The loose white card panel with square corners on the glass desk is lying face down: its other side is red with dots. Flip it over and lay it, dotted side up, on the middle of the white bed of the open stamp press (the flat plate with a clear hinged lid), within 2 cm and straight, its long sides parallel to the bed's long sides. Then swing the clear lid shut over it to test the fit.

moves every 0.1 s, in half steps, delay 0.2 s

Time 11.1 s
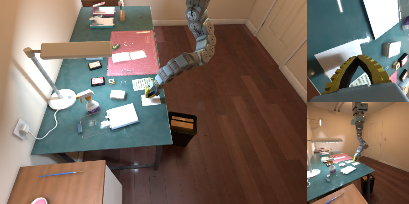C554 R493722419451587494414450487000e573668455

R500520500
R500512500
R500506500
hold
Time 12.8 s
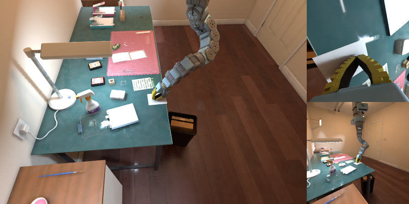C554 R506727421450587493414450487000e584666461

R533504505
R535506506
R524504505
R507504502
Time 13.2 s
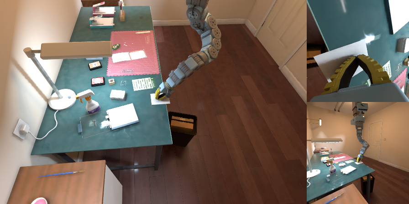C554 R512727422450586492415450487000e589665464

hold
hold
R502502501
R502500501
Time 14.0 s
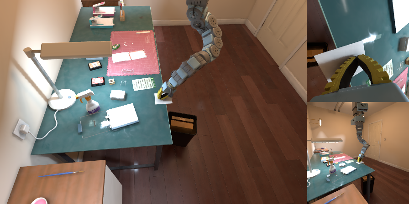C554 R514727422451587493414450487000e589664464

R502472499
R500464500e507480494
R498474499
R499492498
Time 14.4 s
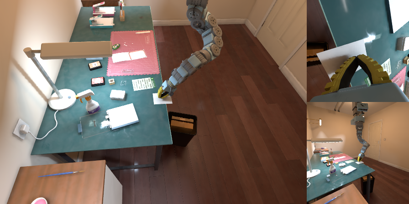C554 R514722423451587493414450487000e590661464

hold
hold
R523496501500502513500
R550494506497504526500
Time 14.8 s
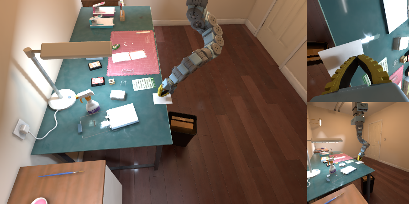C554 R514720423451587493414450487000e590661463

R569494509497502532500
R569490507496502537510
R565494508494504537506
R554500507494502537509
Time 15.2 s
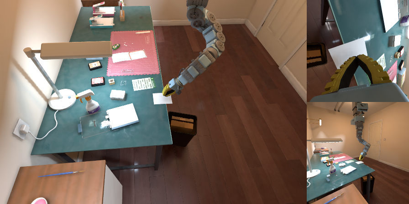C554 R525718424435575493425434489000e601663477

R537506504496502537500
R526512503496502535508
R519514501496500535500
R518516503496500535507
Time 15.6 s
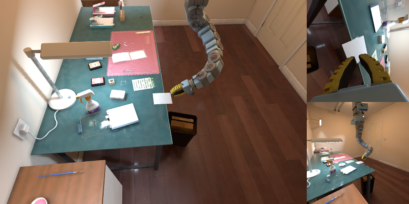C554 R537719425416553491447415493016e601674486

R518518503496500535500
R515520502498502534509
R506522500499502532500
R500526500498502528500
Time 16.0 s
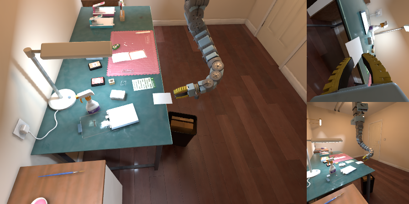C554 R541722426404527489473404497031e598684484

R496526499499502523506
R494524500499502519500
R494518500498502515500
R497510503
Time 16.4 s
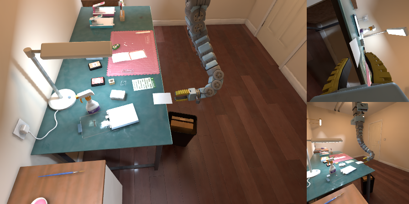C554 R541728425401505489495400499043e596689475

hold
hold
hold
R478500496500500500493
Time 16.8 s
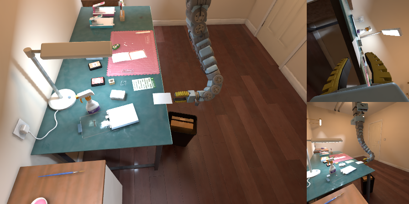C554 R541729426401500489500400500043e596690472

R458500493500500500489
R453500495500502500500
R463500496
R479500498
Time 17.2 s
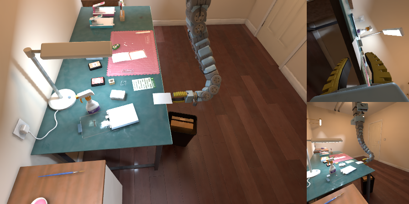C554 R535730425401500490500400500043e592691472

hold
hold
R500500500500500500467
R500500500
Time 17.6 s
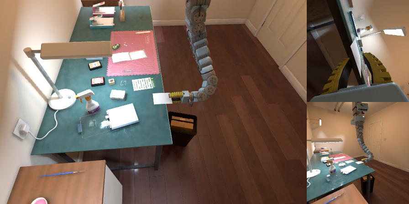C554 R531730424400500490500400500034e590692473

hold
hold
hold
hold
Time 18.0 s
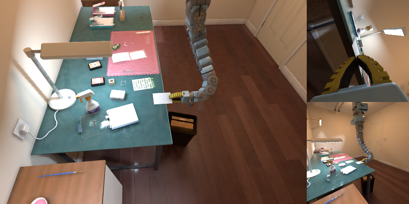C554 R531730424400500490500400500000e590692473

hold
hold
R500500487
R501494475
R501472462
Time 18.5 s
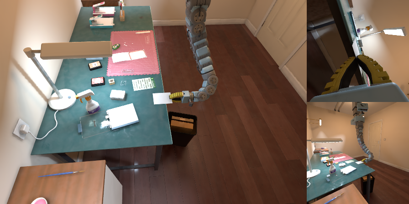C554 R531730424400500491500400499000e590692472

R504450463
R504434478
R503418480
R501412483
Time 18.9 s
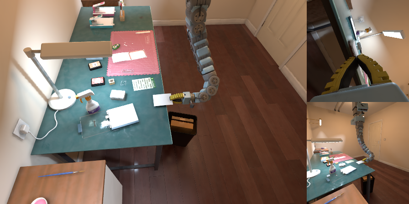C554 R532722418400501491499400500000e591690472

R504414484e509482510
R502430487e511484503
R502450493
R501472498
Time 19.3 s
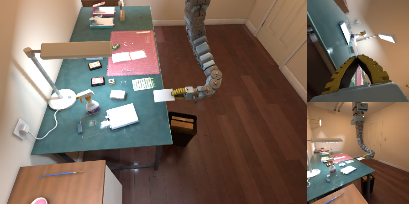C554 R532703414400502490498400500000e593686474

hold
hold
R499500502
hold
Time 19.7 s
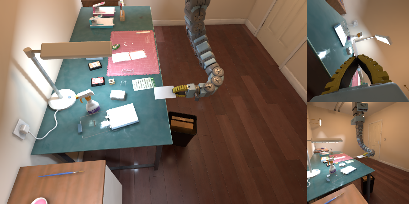C554 R532698413400500490500400500000e593685474

hold
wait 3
R501496502
R501484502e501482502
R500468500e500466500
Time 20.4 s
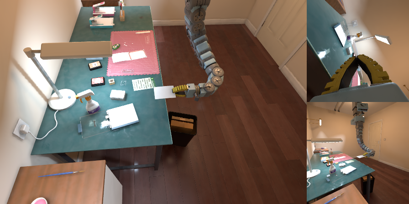C554 R532698413400500490500400500000e593685475

R499460498e500460500
R500466500e500462500
R500478500e498474501
hold
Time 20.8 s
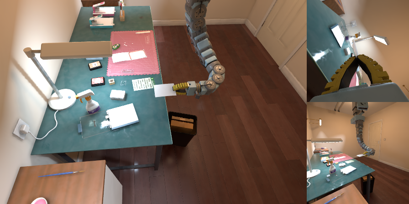C554 R532691413400500490500400500000e593677475

hold
hold
hold
hold
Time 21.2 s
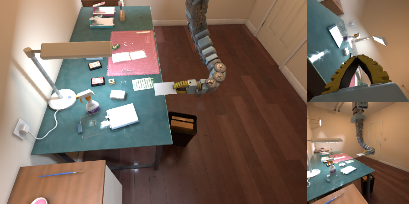C554 R532689413400500490500400500000e593676475

B506501498
B519502493
B534504488
B545506484
B553507481
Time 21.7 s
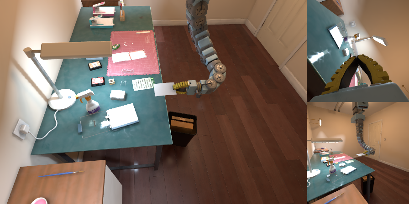C554 R531689408400500491500400500000e592676467

B557509479
B557510479
B552509481
B543509484
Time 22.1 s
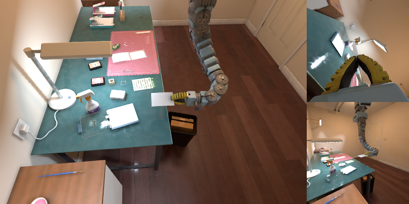C554 R527689386400500498500400500000e592676440

B531507489
B518504493
hold
hold
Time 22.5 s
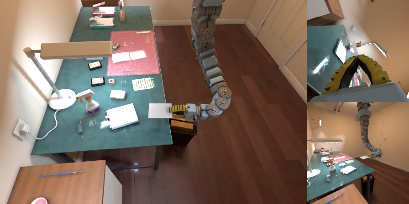C554 R524689369400500502500400500000e591676423

hold
R500500500
hold
hold
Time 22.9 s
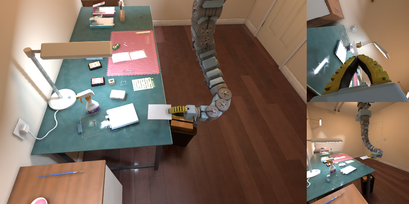C554 R524689370400500502500400500000e591676424

R478506509489504499500
R453512516476508497500
R440516522469510494500
R440516522465510494500
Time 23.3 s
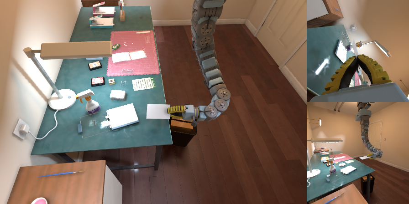C554 R518690372400501506499400509000e588677423

R436516523465510496500
R438514523465510496500
R442512521463508496500
R444512523463508496500
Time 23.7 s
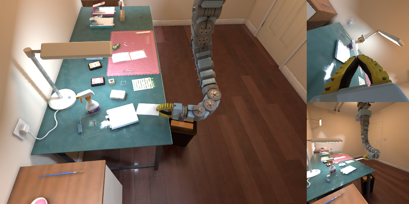C554 R503694378401508513498408538000e580678424

R447512524463510496500e476500505
R449510524464508498500e478500504
R450508521464508498500e474500510
R452508522464508498500e472500510
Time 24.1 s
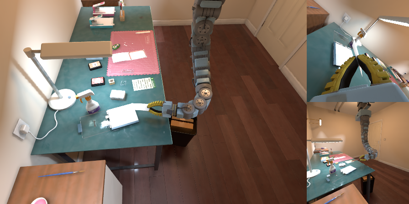C554 R492697382402513517500420560000e573679425

R454504522465508500500e476500511
R458504521465506500500
R459504518465506500500
R459502518465506500500
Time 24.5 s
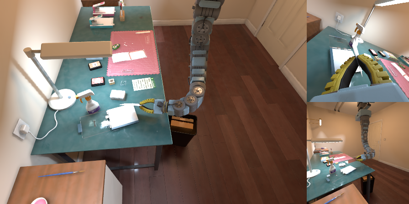C554 R482698387403518519504439579000e568679427

R461500516463506501500
R465500515463506501500
R467498514465506500500
R469498515465506500500
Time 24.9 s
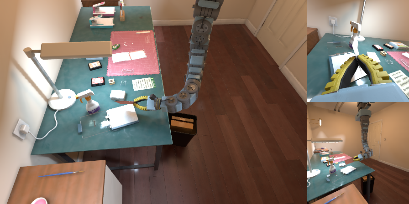C554 R473698391404523518509464593000e563678429

R470498513465504500500
R472498512465504500500
R472496512463506501500e498494507
R476494509463504501500
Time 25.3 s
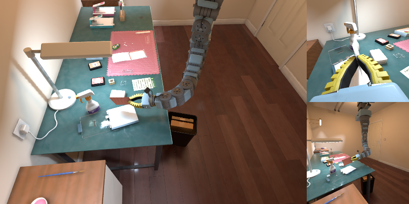C554 R466698394405528515513491599000e560677431

R479494508465504500500
R481496508464504498500
R482494503464504498500
R484494503464504498500
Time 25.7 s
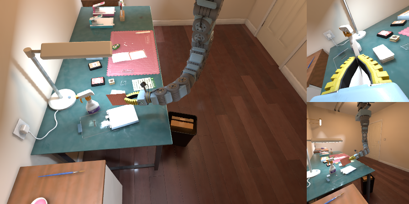C554 R461697396406533511518519597000e560676432

R488492501462502499500
R490490501464502498500
R492492500464502498500
R495494497463502496500
